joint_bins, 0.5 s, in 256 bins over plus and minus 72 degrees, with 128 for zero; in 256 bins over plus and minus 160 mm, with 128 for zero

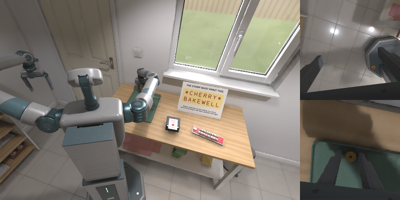R joints 83 28 -109 45 -78 70 -140, 780 -352 21, 0 0 -100, -41 -91 0, 38. L joints -17 122 24 113 120 -81 32, 475 440 376, 0 0 -100, 0 -100 0, 128. Torso joints 715. Base. Camera -543 -174 1112, 72 -16 -67, -18 -98 4

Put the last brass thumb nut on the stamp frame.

128 128 128 127 128 128 128 0 128 128 128 128 128 128 128 255 128 128 128 128
